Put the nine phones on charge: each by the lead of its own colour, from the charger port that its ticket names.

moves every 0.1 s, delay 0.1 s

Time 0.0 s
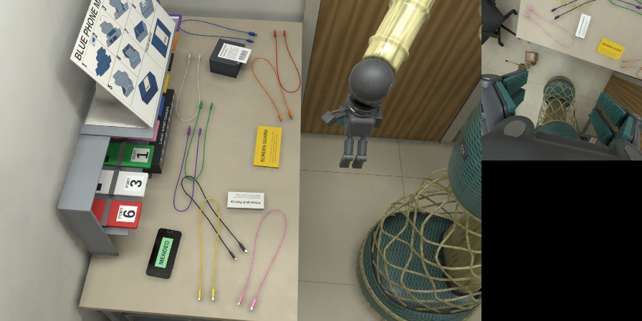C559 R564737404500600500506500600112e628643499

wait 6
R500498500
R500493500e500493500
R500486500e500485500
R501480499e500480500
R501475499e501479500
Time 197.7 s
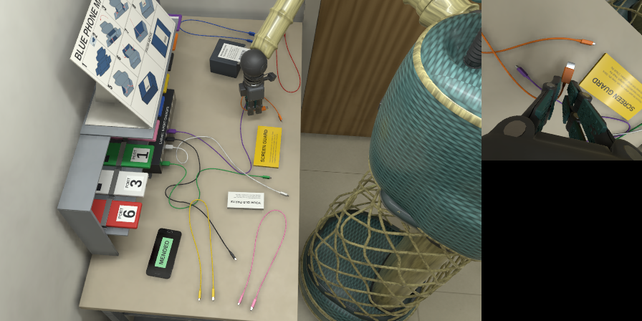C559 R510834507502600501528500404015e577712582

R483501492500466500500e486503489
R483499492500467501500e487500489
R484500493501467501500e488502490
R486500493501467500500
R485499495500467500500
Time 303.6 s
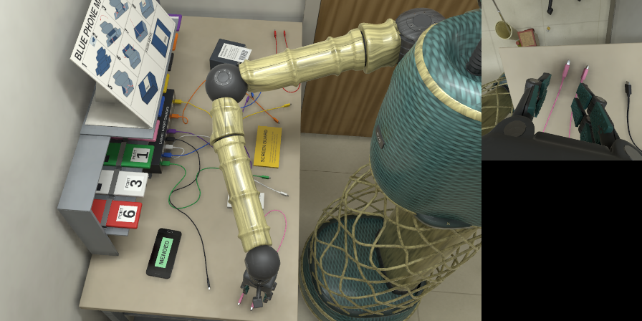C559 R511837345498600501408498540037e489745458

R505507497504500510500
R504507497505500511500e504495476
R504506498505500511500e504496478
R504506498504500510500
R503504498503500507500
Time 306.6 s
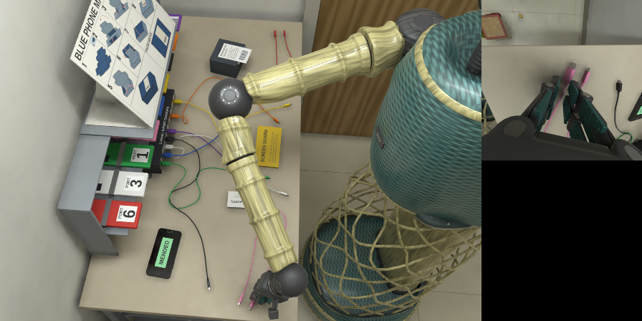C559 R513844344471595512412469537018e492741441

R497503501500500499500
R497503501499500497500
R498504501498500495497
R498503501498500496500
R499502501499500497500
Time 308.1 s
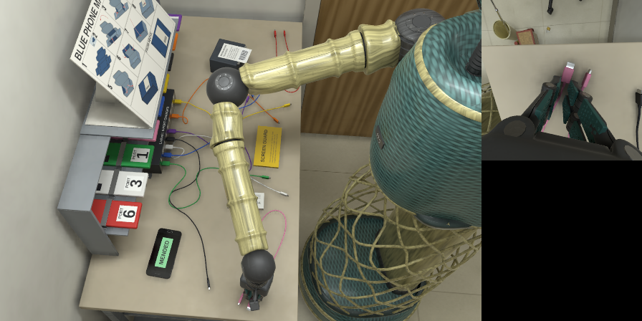C559 R510846345499600499408500539016e490749458

hold
hold
R500502500501500500492
R500502500501500500492
R500502500500500500492
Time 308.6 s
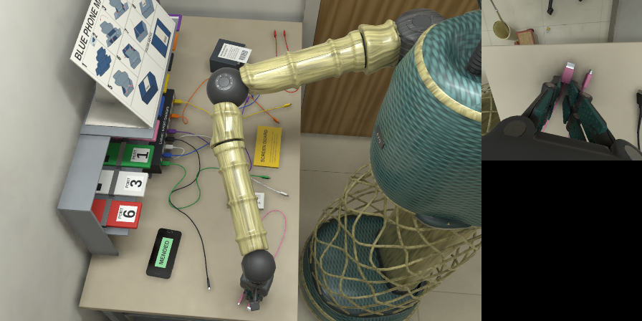C559 R510846345499600499408500539016e490749458

hold
hold
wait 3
R500498500e500501502
R501492501e499497503
R501481503e497489506
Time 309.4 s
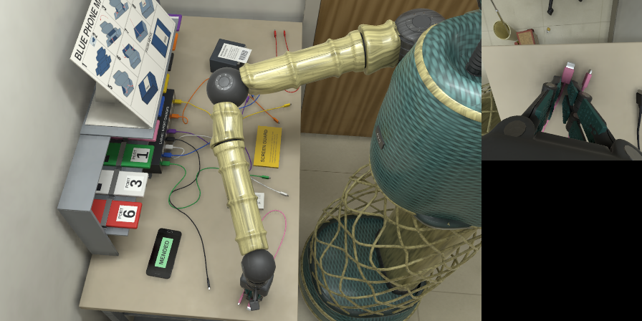C559 R510846345500600499408500539015e490749458

R501471506e496485509
R501461512e494476516
R502455518e494473519
R502450522e494470525
R503450525e495468527
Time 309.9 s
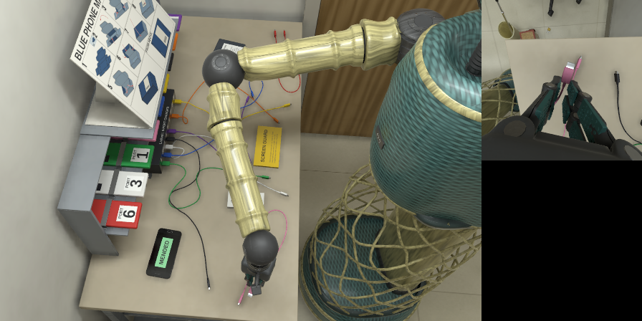C559 R510826352499600499408500539015e487739465

R502453523e497471524
R502460520e499476520
R501471514e499482515
R501483508e499488509
R501493504e500496505
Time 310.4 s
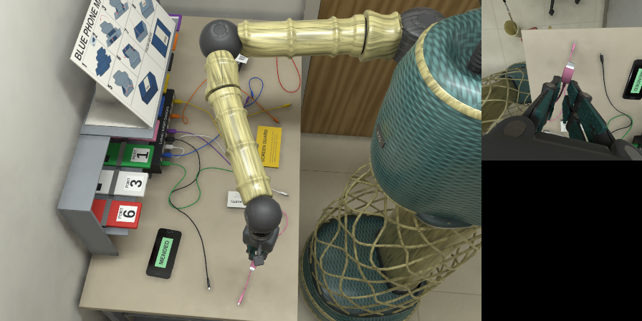C559 R511806362499600499408500539015e486725478

R499496501
hold
hold
hold
hold
hold
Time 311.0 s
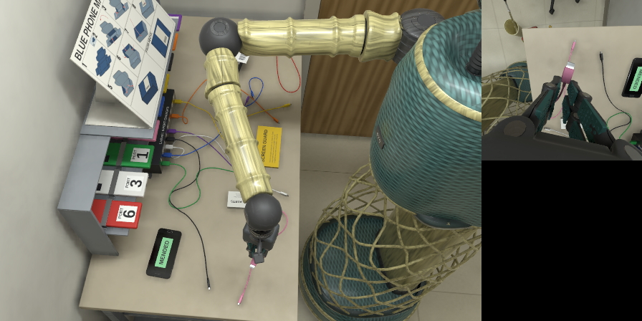C559 R511804363499600499408500539015e486724479

hold
B500500495
B500500483
B500500469
R500499502 B500500456
B500500445
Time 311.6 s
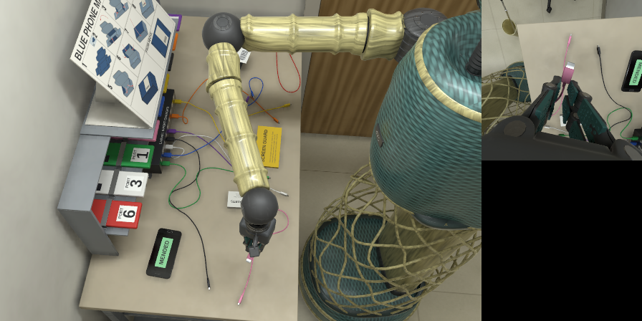C559 R508804369499600499410500543015e488724486

R500500502 B500500436
B500500431
B500500428
B500500427
B500500429
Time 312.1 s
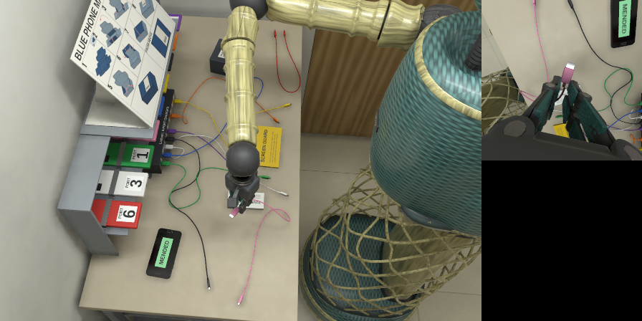C559 R499804402499600499423500564015e508723521

B500500435
B500500443
B500500454
B500500466
R499500498 B500500479
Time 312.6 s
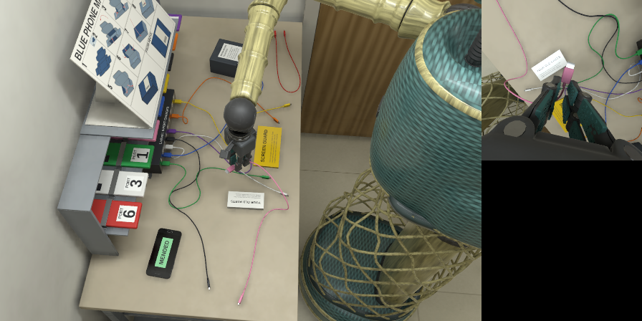C559 R498804435499600499439500580015e534724548

hold
R500500498
hold
hold
hold
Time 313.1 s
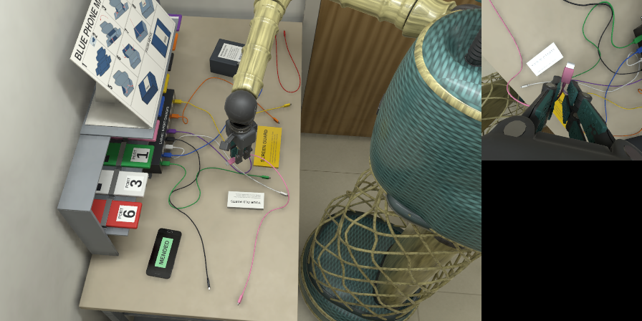C559 R499804440499600500442500582015e538723551

hold
hold
hold
R503497505500501500500
R506495512500503500500
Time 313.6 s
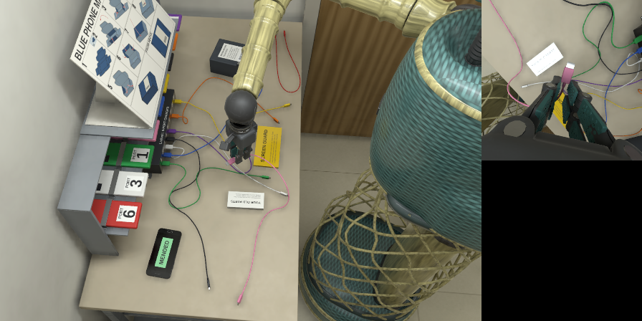C559 R499804440499600500442500582015e538723551

R506495523500506500500e513497520
R504497532500509500500e519499526
R498503540500511500500e523500531
R492510545500512500500e524503528
R485518546500513500500e523510526
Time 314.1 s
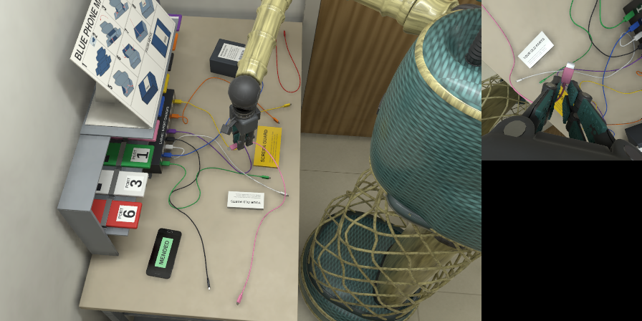C559 R500803454499600500454500589015e547722563

R479523546500513501500e521514522
R477526546500513501500e519513519
R477526547500513501500e518511517
R478527546500512501500e517514515
R477525546500512502500e515514512
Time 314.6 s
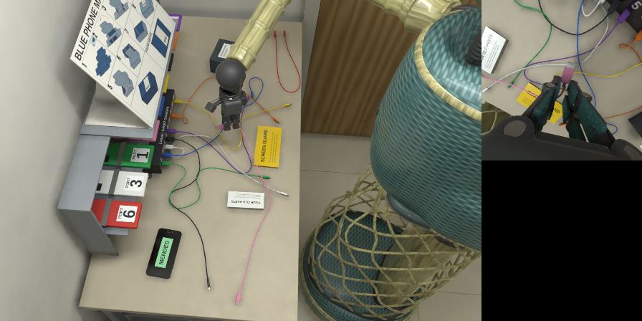C559 R489816479498600499477500597015e558729575

R476526546500513501500e513514510
R476526545500513501500e510514507
R474526541501511501500e505512503
R472525535501510502500e500514498
R470523525501508502500e493513492
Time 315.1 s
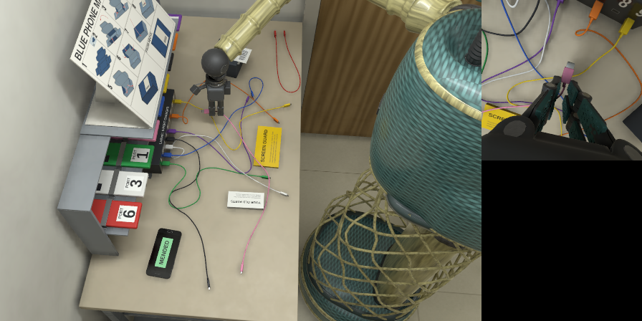C559 R476830504497600499500501600015e564736580

R467520516500505501500e488513487
R467517507e482511482
R469512502e483509482
R476506499501500501500e486507485
R483503498
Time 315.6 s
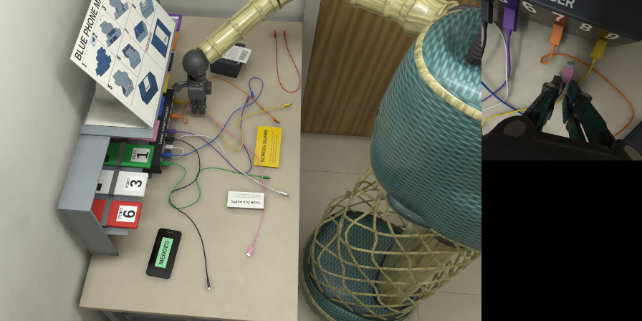C559 R459841513497600500508501600015e558743573

R491501498
R496499498
hold
hold
hold
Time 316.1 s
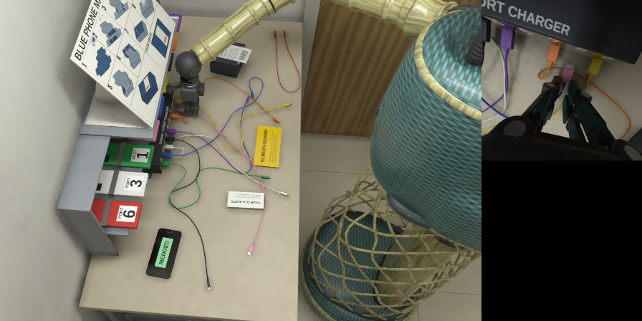C559 R454842513496600500508500600015e555744569

hold
hold
hold
hold
hold
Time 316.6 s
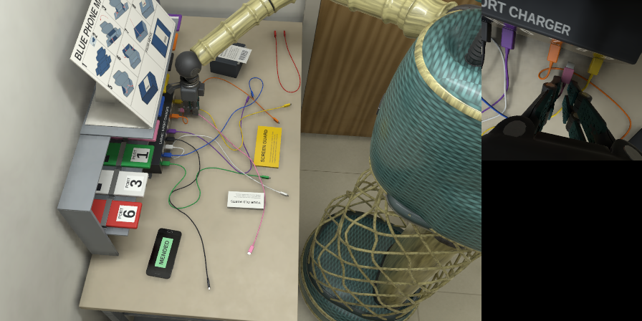C559 R454842512496600500508500600015e555744569

hold
hold
hold
hold
hold
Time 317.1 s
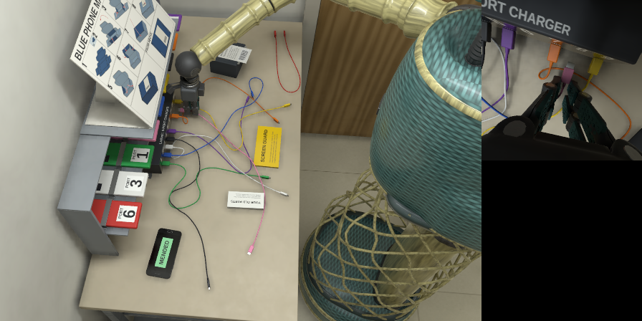C559 R454842512496600500508500600015e555744569

R498500501
R495500502500500499500
R493499502
R492499502
R493500502
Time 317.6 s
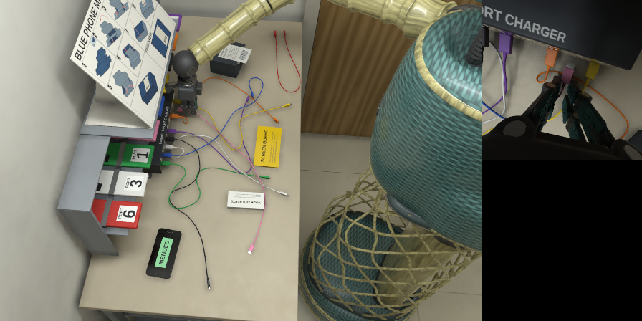C559 R452841513497600500508500600015e554744568

R496500501
R498500500
hold
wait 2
R499499500
R497499500
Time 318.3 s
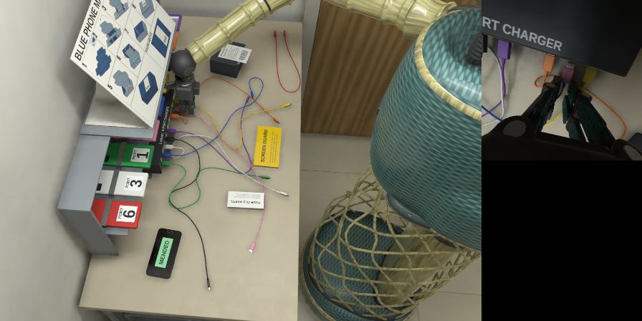C559 R450842514497600500508500600015e553744567

R495500500
R494500500
R494500500
R495500500500500502500
R495500500500500504500
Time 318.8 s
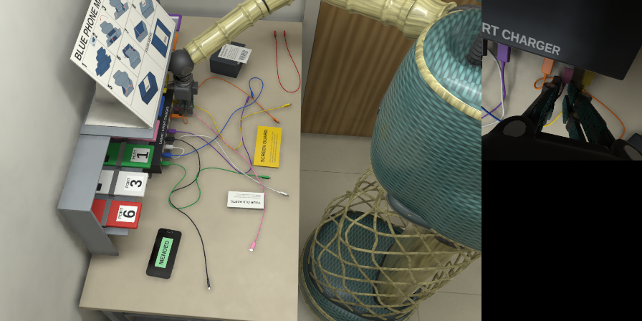C559 R449841514498600500508500600015e551744565

R495500501500500504500
R494499501500500504500
R494499500501500505500
R494498500
hold
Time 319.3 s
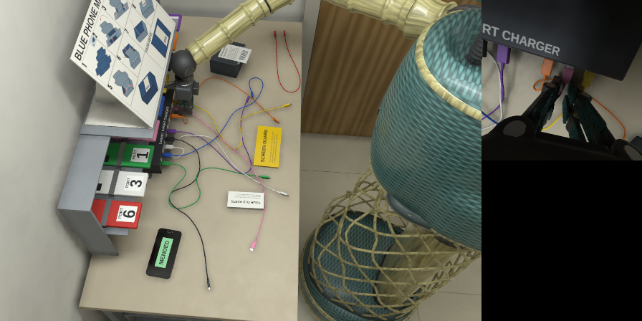C559 R449842514493600501508500600015e553743567

R493497500
R493497500500500503500
hold
hold
R492497500
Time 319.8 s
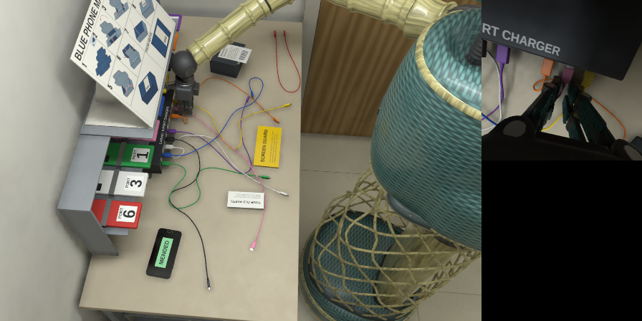C559 R449842514493600501508500600015e553743567

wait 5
R491496501
hold
hold
R493496500500500504500
R493496500
R493496500500500504500
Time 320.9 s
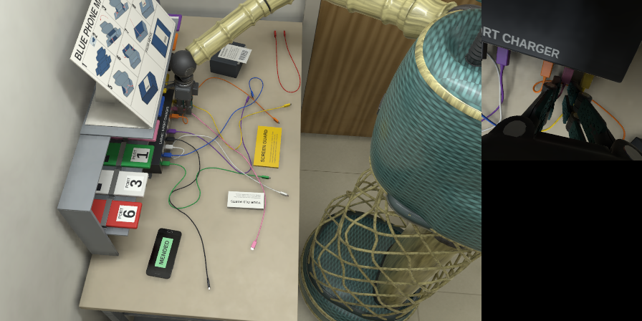C559 R448842514492600501508500600015e552743567

R492496500501500504500
R492496501501500504500
R492496500500500504500
hold
R491497501
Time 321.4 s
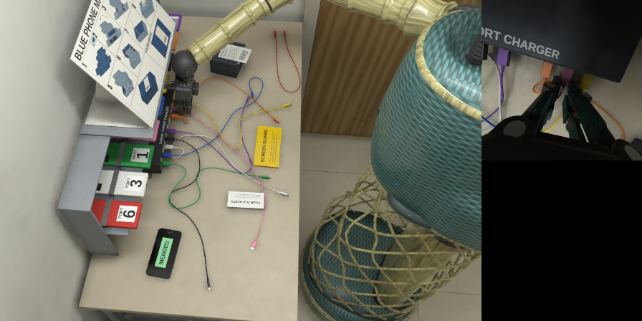C559 R448842514490599501508500600015e553743567

hold
hold
hold
R500500500500500501500
R501498500500500503500
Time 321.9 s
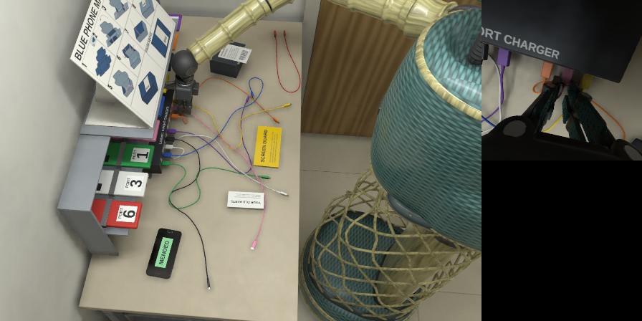C559 R448842514490599501508500600015e553743567

R501498500
hold
hold
R501497500
hold
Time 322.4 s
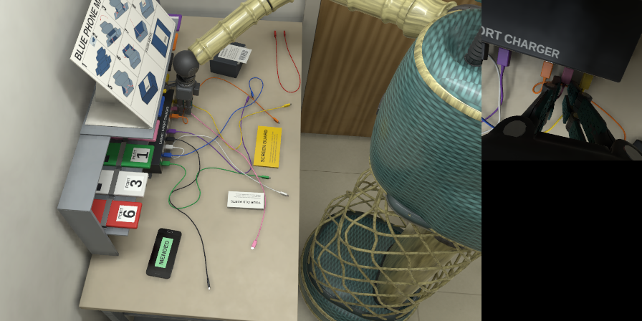C559 R448842514488599501508500600015e554742568

hold
hold
R501499500500500500500
hold
hold
R501499500
R500500500
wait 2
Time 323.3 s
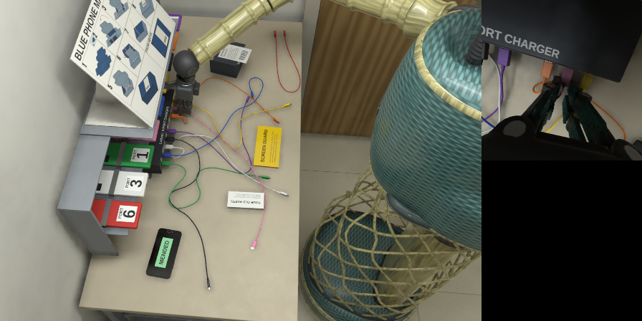C559 R448842514488599500508501600015e554742568

hold
R500499500500500500510
R500499500500500500508
hold
hold
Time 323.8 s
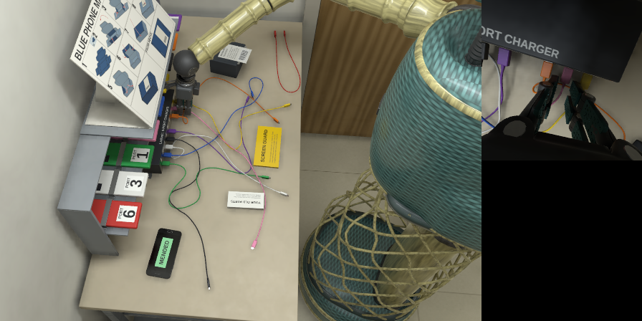C559 R448842514488599500508501600023e554742568

hold
R502499500
R504497500501500501500
R506496500
R510494499
R517492498
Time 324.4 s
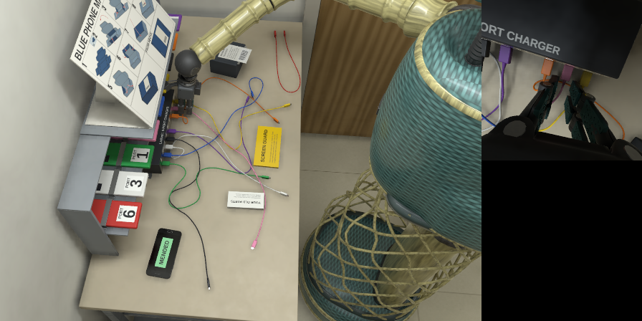C559 R449841514487599501508500600023e555741570

R524489498e514494515
R531485497e519493519
R536482497
R540477496
R541473496e523481521
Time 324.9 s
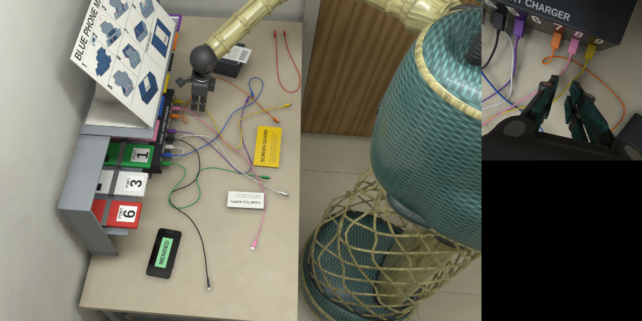C559 R463834513486599501508500600023e563736579

R538472496e523485519
R532475496e521487516
R522481497
R514489498
R506495499
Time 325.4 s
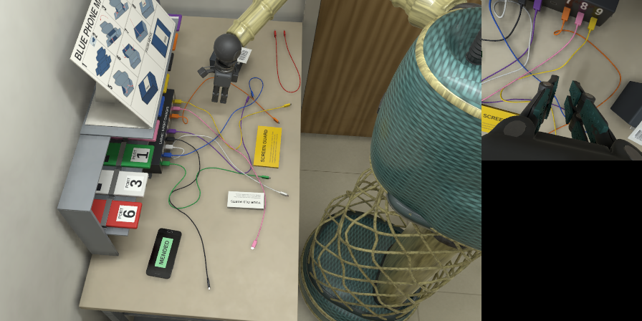C559 R482820511486599501508500600023e574727588

R501498500
hold
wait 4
R500500499
hold
hold
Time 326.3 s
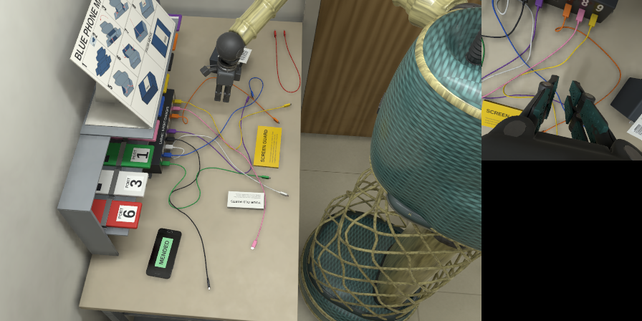C559 R483819511487599501508500600023e575726589

hold
B500500505
B500500517
B500500532
R498500497 B500500546
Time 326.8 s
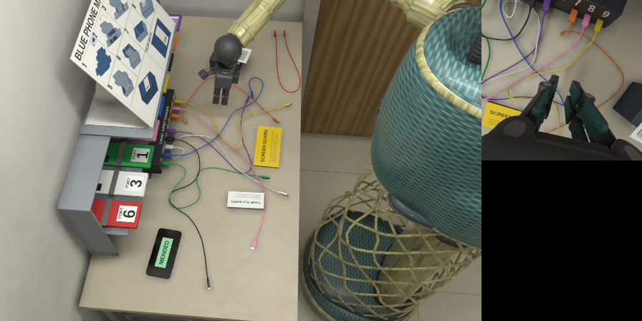C559 R481819506487599500504500600023e572726587

B500500558
B500500566
R500499499 B500500568
B500500567
R500500499 B500500562
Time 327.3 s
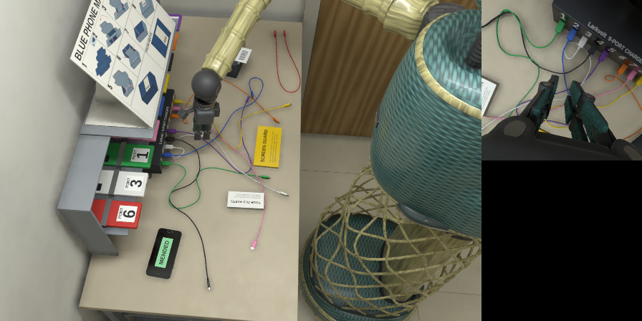C559 R465819467487599498481500598023e537726568

B500500552
B500500539
R501499502 B500500524
hold
R501499503
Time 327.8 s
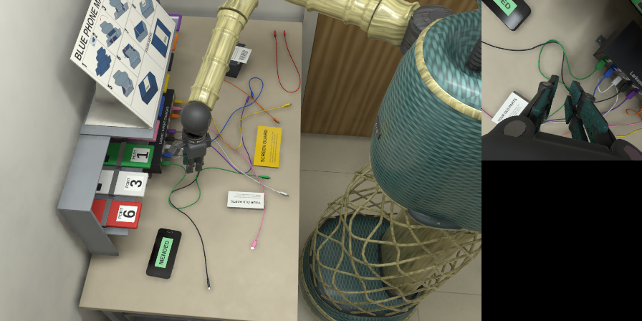C559 R461819440488599496467500594023e513726548

hold
hold
hold
R505501495500498500540
R511502489500495499540
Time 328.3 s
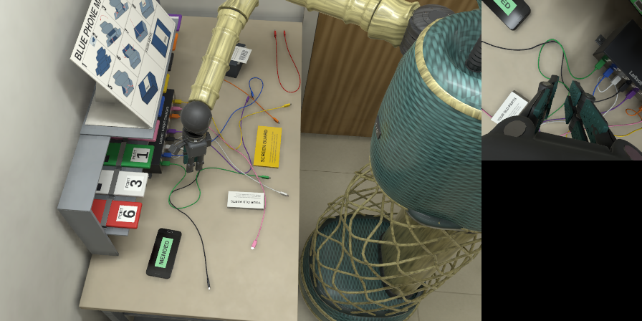C559 R461819441488599496466500594023e514726549

R520503480501491499540
R528505472501487498525e491502485
R535507464502483497500e488507479
R539508460502481497500e486508474
R541508458502481498500e484505468
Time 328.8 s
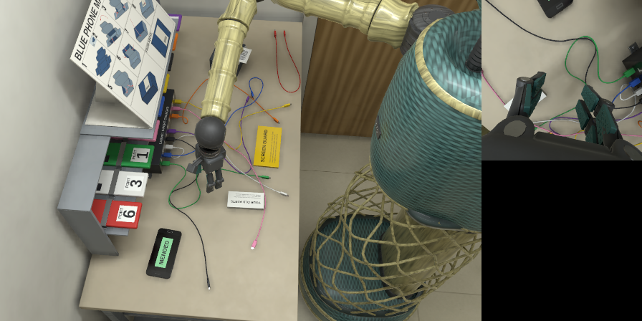C559 R475822426492600495445500584066e510727542

R541509458502481497500e484505466
R540509458502481497500e484505462
R540508458502481498500e485507460
R539508458502481498500e486508458
R537510460502482498500e487506455
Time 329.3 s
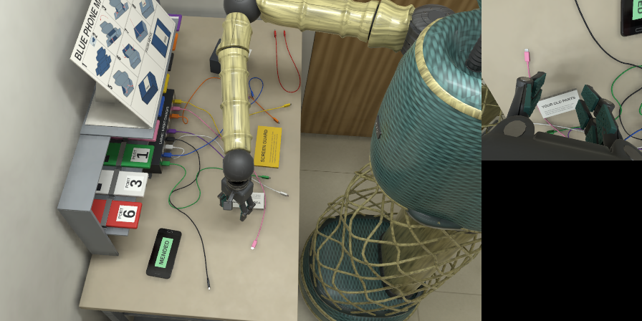C559 R498827404497600497419499559066e501730522

R531513466502485498500e490508459
R524516474502488499500e494513468
R515517485501493499500e497512480
R507515493500497500500e499510489
R502511497e500508497
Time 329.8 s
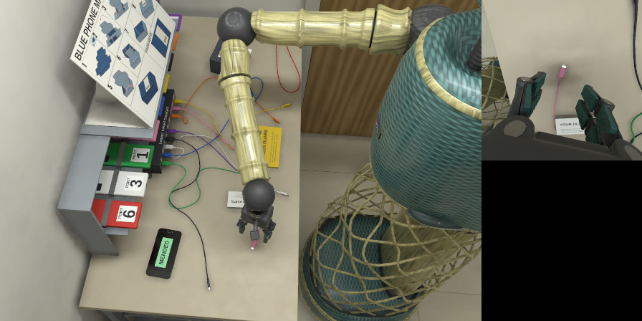C559 R511835390500600501408500539066e496735502

R501505499e500502499
R500502500e500500501
hold
hold
R500499501
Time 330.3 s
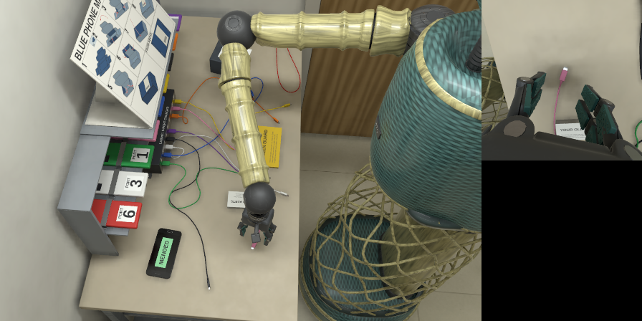C559 R511837389500600500408500539066e496737501

hold
hold
hold
R500501499501500499460
R500501499503500498460
R500502498506500497460
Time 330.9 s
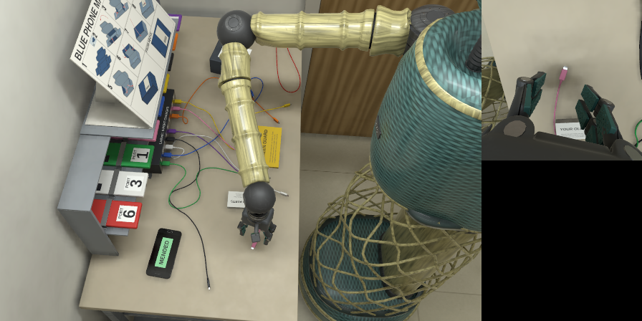C559 R511837389500600501408500539062e496737501

R500503497509500496480
R501504497510500496500
R500504497511500495500e498503475
R500503497511500495500e499505475
R500503497510500496500
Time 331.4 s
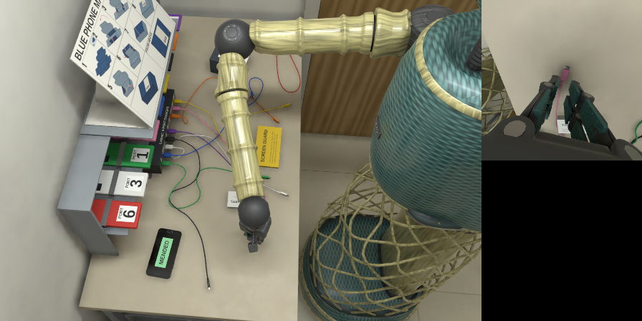C559 R511839388508598517408501539021e495737490

R500503498507500497500
R500502498504500498500
hold
hold
hold
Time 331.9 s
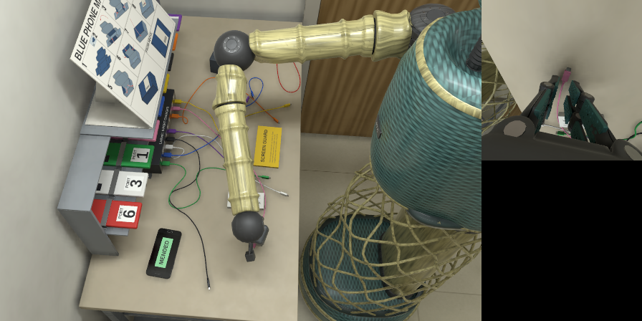C559 R511840387513595528408501539021e495738482

hold
R500501500
R500503500
R500504500
R500504500501500500500
R501504500
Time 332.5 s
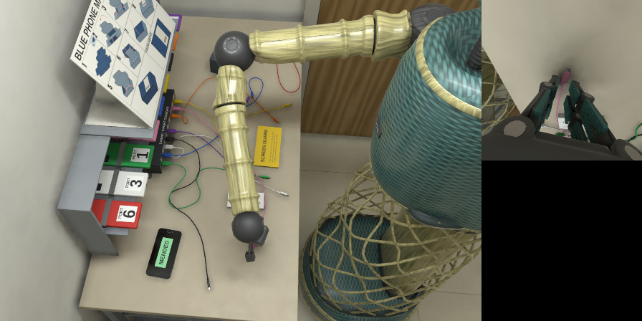C559 R511841387513595528408501539021e495738482

R501504500
R500504500
R500505500
R500504500
R500503500
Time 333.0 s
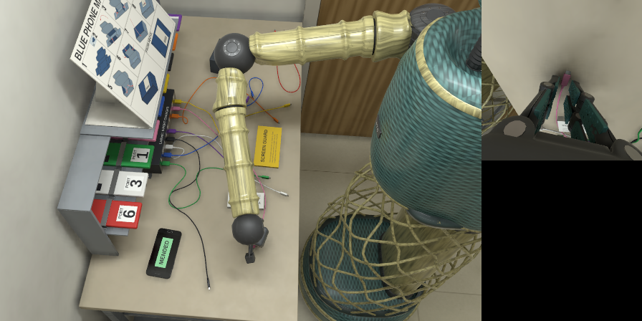C559 R511844388513595529408500539021e495739481

R501502500e500503502
R501502500e500504502
R500502500e500502501
R500500500
hold
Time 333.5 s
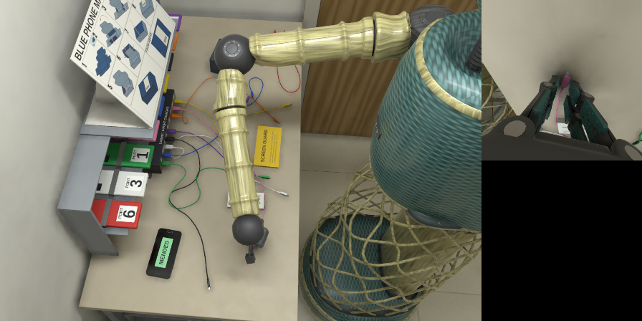C559 R511845388513595528408500539021e495741481

hold
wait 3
R500500499500501501479
hold
hold
hold
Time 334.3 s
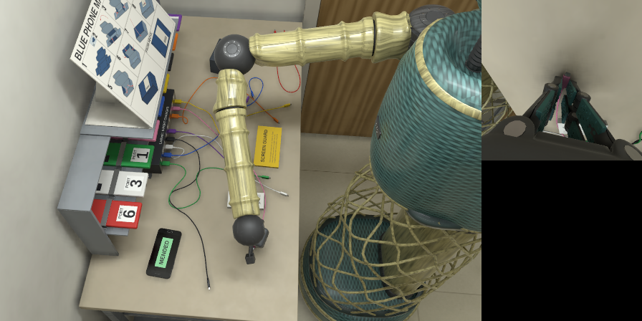C559 R511845387512595528408500540011e495740480

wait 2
R500497501
R500494501
R500489502500501500500
R500485503500502500500
R499481503500503500500e499490509
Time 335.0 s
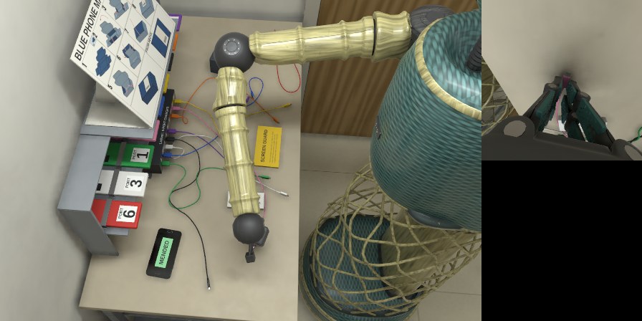C559 R511842388512595528409500540011e494738481

R500478504500503500500e499489510
R500478505500503500500e499487510
R499479506500503500500e500489510
R498482509500506500500
R498486515500509500500
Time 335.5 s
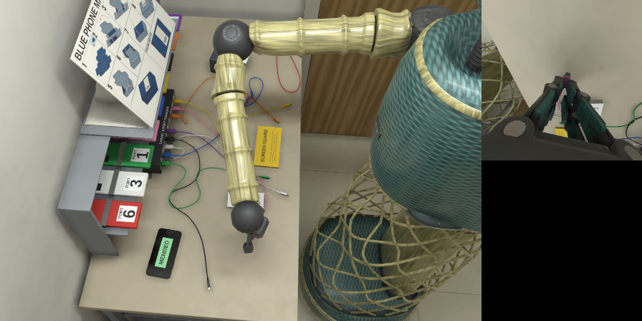C559 R511831390513595527411499545011e494732487

R497491523500513499500
R495494528500517499500e504498534
R494498532500519500500e506501539
R495500534500520500500e508501541
R494499534500521500500e510500542
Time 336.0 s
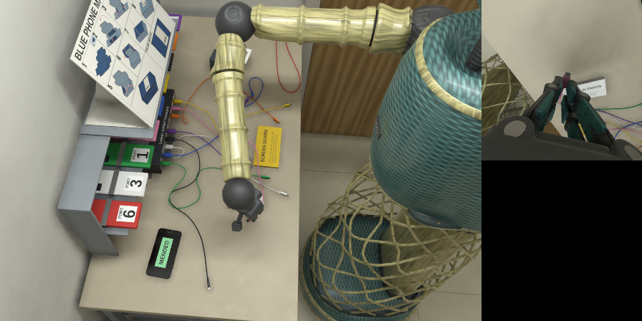C559 R509826403520595522426500567011e496729503

R494500534500521499500e512502543
R494500533500521499500e513501541
R493500534500521500500e515500542
R493500533500521500500e517501542
R493500533500521500500e518501540
